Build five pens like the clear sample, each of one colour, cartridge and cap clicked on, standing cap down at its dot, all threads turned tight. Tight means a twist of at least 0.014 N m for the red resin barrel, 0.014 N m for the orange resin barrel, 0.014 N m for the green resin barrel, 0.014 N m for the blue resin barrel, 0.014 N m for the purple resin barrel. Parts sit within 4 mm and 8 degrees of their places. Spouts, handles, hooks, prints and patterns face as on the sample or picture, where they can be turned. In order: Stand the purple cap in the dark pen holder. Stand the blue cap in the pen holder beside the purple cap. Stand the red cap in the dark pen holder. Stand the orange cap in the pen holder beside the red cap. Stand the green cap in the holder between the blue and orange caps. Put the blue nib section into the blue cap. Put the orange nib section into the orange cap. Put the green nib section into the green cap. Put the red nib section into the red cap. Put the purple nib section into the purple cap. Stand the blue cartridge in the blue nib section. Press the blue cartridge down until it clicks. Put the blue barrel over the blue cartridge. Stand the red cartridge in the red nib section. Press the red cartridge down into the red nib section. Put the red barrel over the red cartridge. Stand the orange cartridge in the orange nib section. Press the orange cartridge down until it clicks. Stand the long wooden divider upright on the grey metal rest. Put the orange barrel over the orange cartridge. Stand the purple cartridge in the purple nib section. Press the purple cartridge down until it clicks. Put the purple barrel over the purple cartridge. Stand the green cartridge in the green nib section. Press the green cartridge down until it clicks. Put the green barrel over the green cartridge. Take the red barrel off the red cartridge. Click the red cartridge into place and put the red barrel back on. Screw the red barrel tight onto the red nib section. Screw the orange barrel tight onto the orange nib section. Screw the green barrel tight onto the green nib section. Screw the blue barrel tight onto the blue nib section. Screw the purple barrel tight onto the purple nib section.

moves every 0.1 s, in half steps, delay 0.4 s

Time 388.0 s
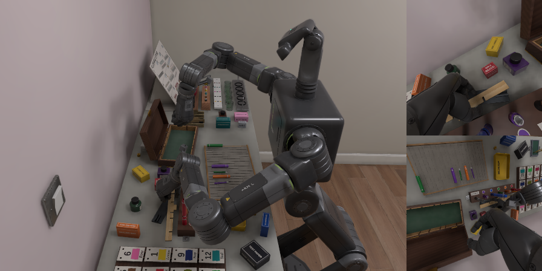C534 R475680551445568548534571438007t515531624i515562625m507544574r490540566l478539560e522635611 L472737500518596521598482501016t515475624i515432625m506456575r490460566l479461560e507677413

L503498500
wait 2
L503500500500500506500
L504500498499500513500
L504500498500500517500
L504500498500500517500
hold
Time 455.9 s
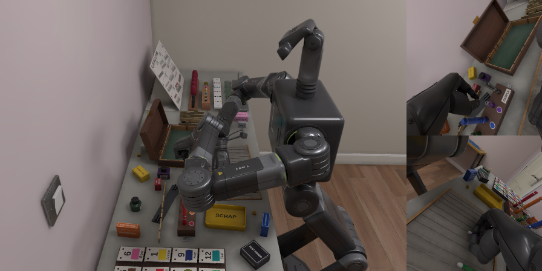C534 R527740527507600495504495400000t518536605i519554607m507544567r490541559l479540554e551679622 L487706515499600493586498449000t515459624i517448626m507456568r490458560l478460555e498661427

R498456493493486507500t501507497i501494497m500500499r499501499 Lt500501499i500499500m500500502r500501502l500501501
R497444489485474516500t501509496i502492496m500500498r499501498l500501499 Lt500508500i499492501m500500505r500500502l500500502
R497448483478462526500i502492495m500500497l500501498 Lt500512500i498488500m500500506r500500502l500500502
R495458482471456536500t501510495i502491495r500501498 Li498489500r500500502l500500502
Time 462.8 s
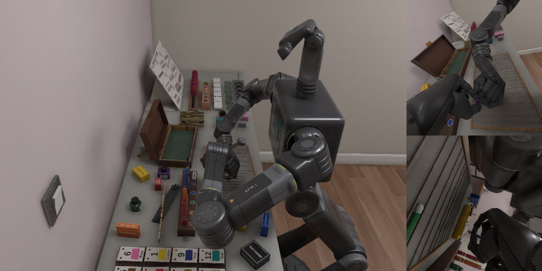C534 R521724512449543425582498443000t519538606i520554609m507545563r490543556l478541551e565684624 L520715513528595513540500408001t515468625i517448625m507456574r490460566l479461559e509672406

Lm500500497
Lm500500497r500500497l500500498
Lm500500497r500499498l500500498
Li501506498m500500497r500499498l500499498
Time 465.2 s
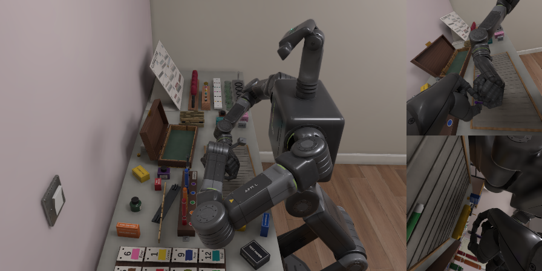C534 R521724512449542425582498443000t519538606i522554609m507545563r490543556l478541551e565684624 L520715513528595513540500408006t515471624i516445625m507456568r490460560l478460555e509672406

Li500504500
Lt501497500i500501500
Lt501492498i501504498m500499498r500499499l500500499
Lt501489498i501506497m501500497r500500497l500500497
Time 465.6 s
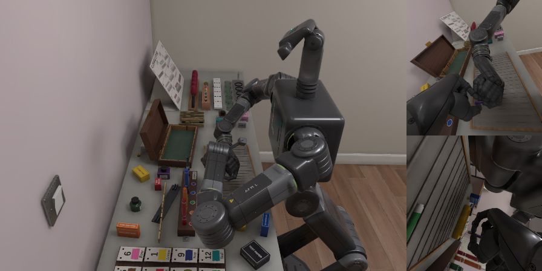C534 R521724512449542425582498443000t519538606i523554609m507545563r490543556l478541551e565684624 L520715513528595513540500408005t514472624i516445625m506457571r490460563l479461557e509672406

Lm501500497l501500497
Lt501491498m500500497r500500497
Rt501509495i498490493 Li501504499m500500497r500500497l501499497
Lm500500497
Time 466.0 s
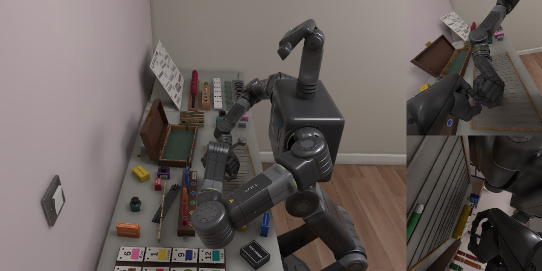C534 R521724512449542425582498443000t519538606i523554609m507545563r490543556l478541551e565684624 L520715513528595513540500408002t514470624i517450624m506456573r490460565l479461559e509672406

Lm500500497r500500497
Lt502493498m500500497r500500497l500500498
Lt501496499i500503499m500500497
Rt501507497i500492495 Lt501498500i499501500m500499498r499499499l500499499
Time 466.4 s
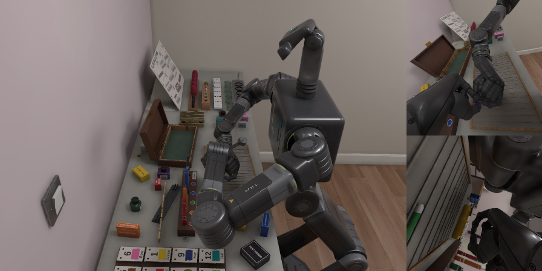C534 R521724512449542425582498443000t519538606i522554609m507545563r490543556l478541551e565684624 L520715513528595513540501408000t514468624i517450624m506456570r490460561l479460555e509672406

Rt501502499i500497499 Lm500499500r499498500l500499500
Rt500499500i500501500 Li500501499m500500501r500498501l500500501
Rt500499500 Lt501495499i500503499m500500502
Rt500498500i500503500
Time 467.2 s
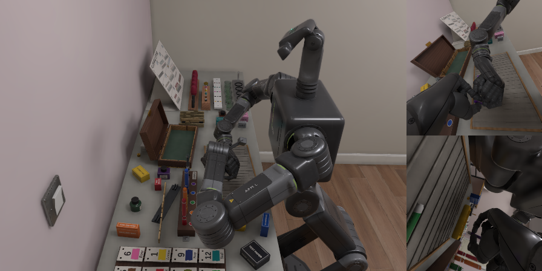C534 R521724512449542425582498443000t519537606i521554609m507545563r490543556l478541551e565684624 L520715513528595513540501408000t515468624i517449625m506456567r490458559l479460554e509672406

Rm499499507l501499503
Ri499500500r500500502l500500502
R503496503r500500502
R506492508m500501502
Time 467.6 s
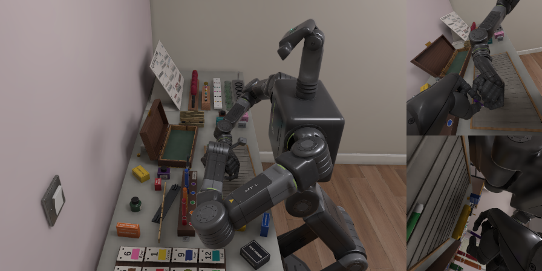C534 R521724512449543425582498443007t518531607i519562608m507544568r490541560l478540554e565684624 L520715513528595513540500408000t515467624i517449625m506456567r490459560l478460555e509672406

R515486520r500500502l501500502
R522482526r500500502
R517486519
Rr500500501l500500501
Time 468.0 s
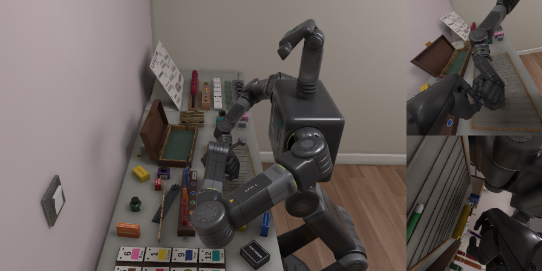C534 R522724513449543425582498443007t518532606i518563608m506543573r490541563l478539557e565683624 L520715513528595513540500408000t515467624i517449625m506456567r490459560l478460555e509672406

Rr500499501l500500501
hold
Rr500499501
R500498500
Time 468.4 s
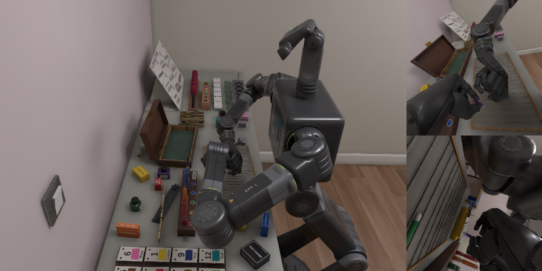C534 R525721517449543425582498443007t518531606i518563608m506544574r490541565l479539558e569678627 L520715513528595513540500408000t515467624i517449625m506456567r490459560l478460555e509672406

L499496499
L490488499499498501500
L476476499497494503500
L452466501497484506500
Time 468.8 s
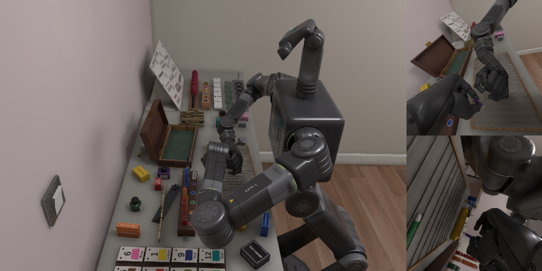C534 R525721517449543425582498443007t518531606i518563608m506544574r490540566l478539559e569678627 L520715513528595513540500408000t515467624i517449625m506456567r490459560l478460555e509672406

L428460503496478510500
L410458505493470513500e480462515
L403462506492468514500e478462523
L403472506492468514500e481472523
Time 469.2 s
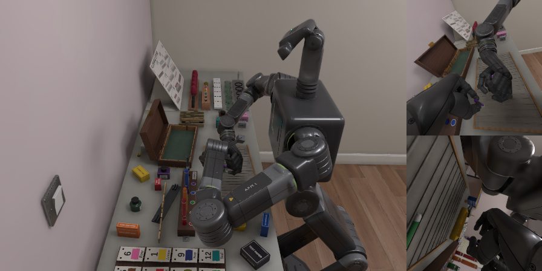C534 R525721517449543425582498443007t518531606i518563608m506544574r490540566l478539559e569678627 L516711513525596512544500410000t515467624i517449625m506456567r490459560l478460555e507669407

Re494496500 L411486506493470513500e485484524
L432500504496478510500
L458512501497486509500t500497499i500505498
L480514498
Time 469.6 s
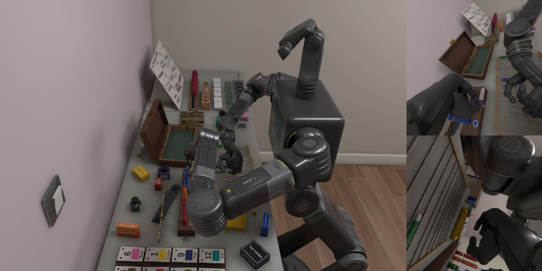C534 R525721517449543425582498443007t518531606i518563608m506544574r490540566l478539559e569678627 L497704515514598512562500421000t515467624i517449625m506456567r490459560l478460555e503663410

hold
L501498499500500500500
hold
L501498499
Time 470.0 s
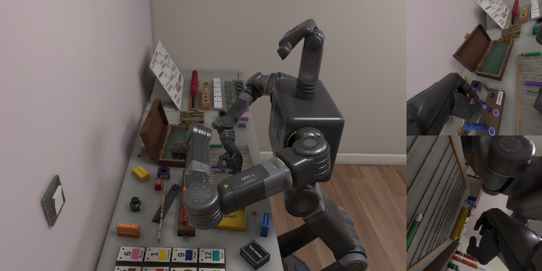C534 R525721517449543425582498443007t518531606i518563608m506544574r490540566l478539559e568677627 L486706515508599510570502429000t514468624i517450625m506456567r490459560l478460555e502663413

L500502500499500499500
L500508500496500496500
L500512503494500494500
L500510500
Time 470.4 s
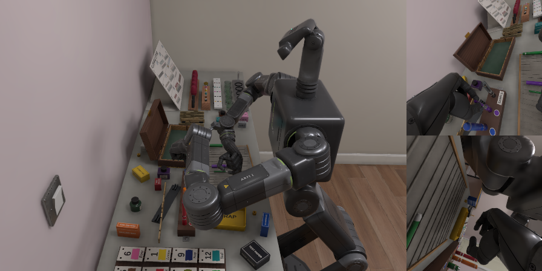C534 R525721517449543425582498443007t518531606i518563608m506544574r490540566l478539559e568677627 L486706515508599510570502429000t514468624i517450625m506456567r490459560l478460555e502663413

L501508499
L500506497
L500506497
L500506497
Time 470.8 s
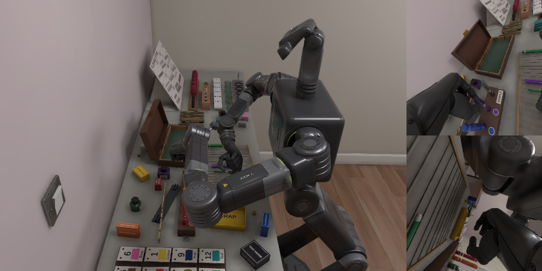C534 R525721517449543425582498443007t518531606i518563608m506544574r490540566l478539559e568677627 L486708516510599507570498429000t514468624i517450625m506456567r490459560l478460555e502663415

L501504499
L501502499
hold
hold
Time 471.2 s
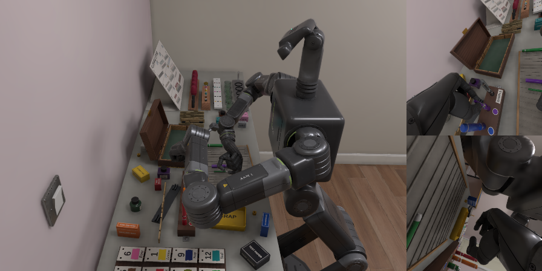C534 R525721517449543425582498443007t518531606i518563608m506544574r490540566l478539559e568677627 L486709516510599507570498429000t514468624i517450625m506456567r490459560l478460555e502664415

hold
Lt500498500i500502500
Lt500499500i500501500
Lt500501500i500499500
Lt500502500i500499500
Lt500502500i499496500
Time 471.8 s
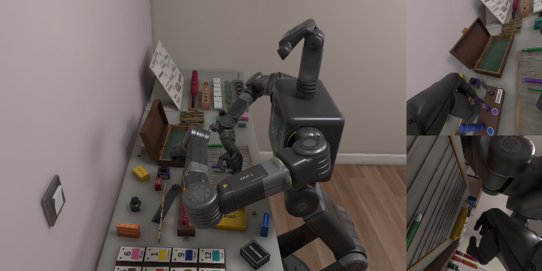C534 R525721517449543425582498443007t518531606i518563608m506544574r490540566l478539559e568677627 L486710516510599507570498429000t514468624i517450625m506456567r490459560l478460555e502664415

Lt500502500i499494500
Lt501506499i498480500m500500503r500500502l500500502
Lt501505500i498483499m500501505r500501503l501501503
Lt501502500i499489500m500500502
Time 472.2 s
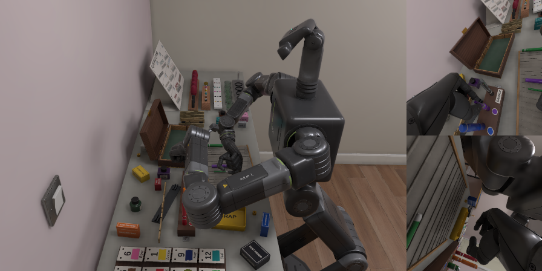C534 R525721517449543425582498443007t518531606i518563608m506544574r490540566l478539559e568677627 L486710516510599507570498429002t514471625i517451625m506456567r490459560l478460555e502664415

Lt500498500m500500502r500501503l501501502
L500494497t500496500m500500502l500500502
L500490497m500500502
L498478496m500500502r499500502
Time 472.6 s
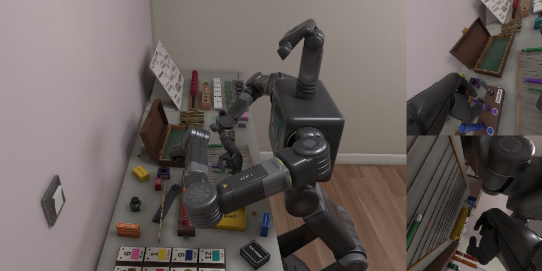C534 R525721517449543425582498443007t518531606i518563608m506544574r490540566l478539559e568677627 L486710516510599507570498429015t515476624i515434625m506456571r491460563l479461557e502664415

L498462496
L497460497
Lm500500501
L500494497
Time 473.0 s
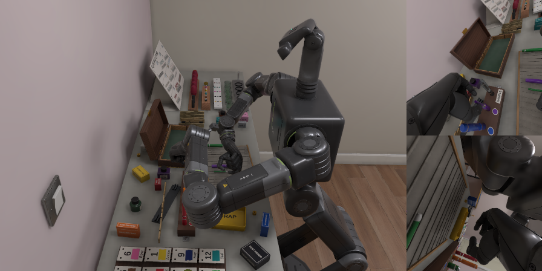C534 R525721517449543425582498443007t518531606i518563608m506544574r490540566l478539559e568677627 L486708516511599507570498429012t515472624i515435625m506456573r490460565l479461559e502663415

hold
hold
L501498499
hold
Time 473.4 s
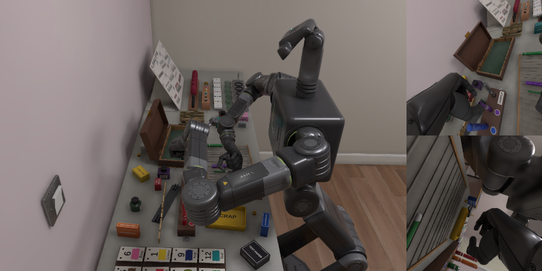C534 R525721517449543425582498443007t518531606i518563608m506544574r490540566l478539559e568677627 L486703516510599507570498429011t515472624i515435625m507456574r490460566l479461559e501661415

hold
hold
hold
L500488497494508500500t500504500i499496500
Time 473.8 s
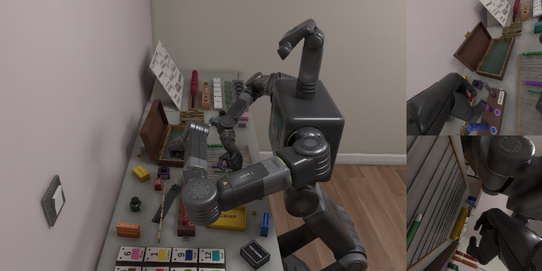C534 R525721517449543425582498443007t518531606i518563608m506544574r490540566l478539559e568677627 L486703516510599507570498429011t515472624i515435625m507456574r490460566l479461559e501661415

L500478497489516500500t500509500i499490500
L498472496480532500500t500510500i500490500
L500478494475546501500
L501482493472558501500
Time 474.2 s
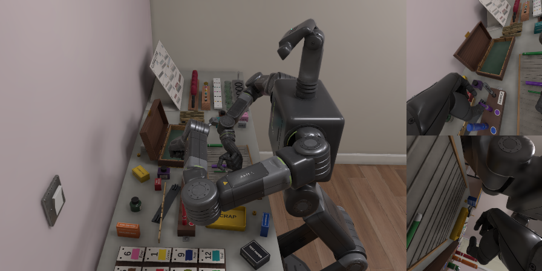C534 R525721517449543425582498443007t518531606i518563608m506544574r490540566l478539559e568677627 L486703516511599506569497428012t515473624i515434625m507456574r490460566l479461559e501660415

L501488493474562498500
L500492492480564495500
L501494490487566493500
L501496490493568493500
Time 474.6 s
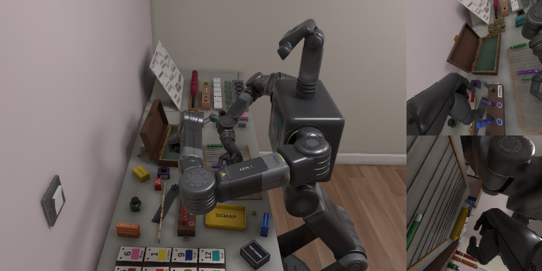C534 R525721517449543425582498443007t518531606i518563608m506544574r490540566l478539559e568677627 L486698514509599487546485413026t515482624i515424625m507456574r490460566l479461559e498653420

L503498489498566493500
L501500487504568490500e497510514
L501500487510568490500
L500502486515566490500
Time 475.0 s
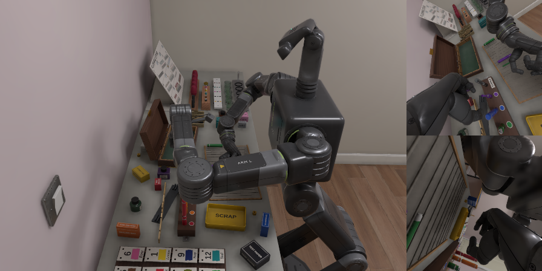C534 R525721517449543425582498443007t518531606i518563608m506544574r490540566l478539559e568677627 L486697512504596474504474404027t515482624i515424625m507456574r490460566l479461559e497651425

L501506487520564491500
L500510486525562491500
L500514486527556492500
L500518486524544495500
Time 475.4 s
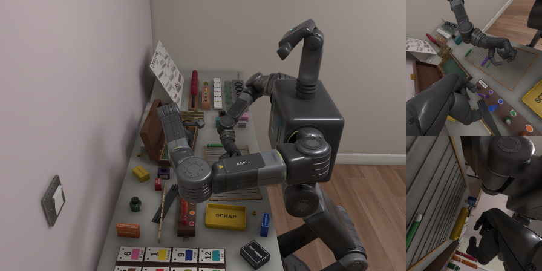C534 R525721517449543425582498443007t518531606i518563608m506544574r490540566l478539559e568677627 L486698510499598479459480411027t515482624i515424625m507456574r490460566l479461559e497654428

L501520490518532495500
L500514494510516498500
hold
hold
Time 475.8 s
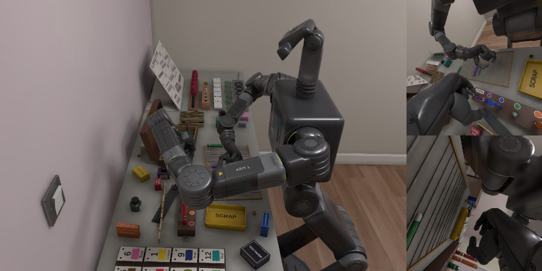C534 R525721517449543425582498443007t518531606i518563608m506544574r490540566l478539559e568677627 L486701509500600496428497430027t515482624i515424625m507456574r490460566l479461559e498662428

L501498499500500500500
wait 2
L500518497
L499536499e504512501
L499544499e504514501
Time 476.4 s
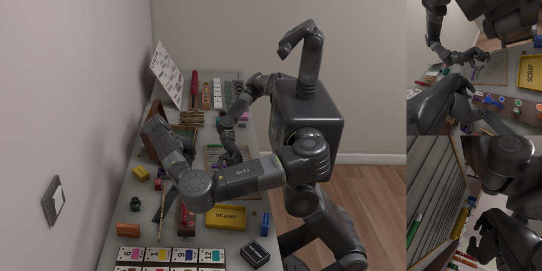C534 R525721517449543425582498443007t518531606i518563608m506544574r490540566l478539559e568677628 L485703509500600500423500436027t515482624i515424625m507456574r490460566l479461559e498664428

L497536500
L499528499
L500518500
L501512499
L501512499
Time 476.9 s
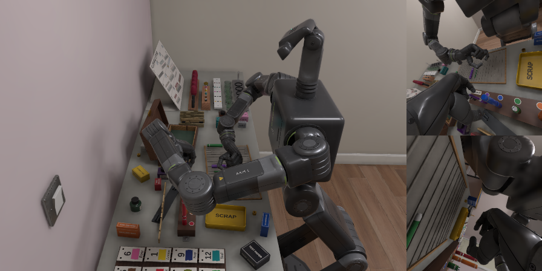C534 R525721517449543425582498443007t518531606i518563608m506544574r490540566l478539559e568677627 L485709509501600500423501436027t515482624i515424625m507456574r490460566l479461559e499666428

L501512499
L500514497
L500520497
L500524494
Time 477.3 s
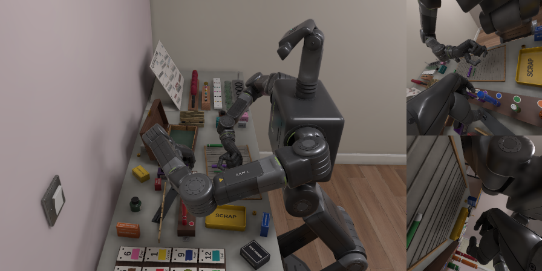C534 R525721517449543425582498443007t518531606i518563608m506544574r490540566l478539559e568677627 L485713509500600500423500436027t515482624i515424625m507456574r490460566l479461559e500668428

L500530494
L498534493m499500502
L497538492
R497500497 L497542492
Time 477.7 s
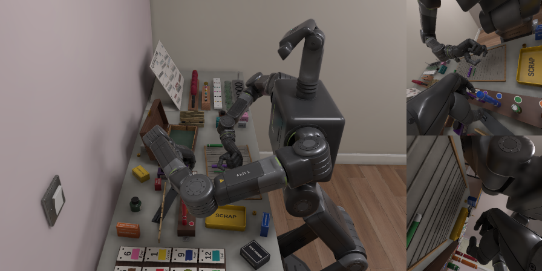C534 R525721517449542425582498443007t518531606i518563608m506544574r490540566l478539559e568677627 L485714509501600502423502436027t515482624i515424625m507456573r490460566l479461559e500669429

L496542490m500500503
Lm500500504
hold
hold
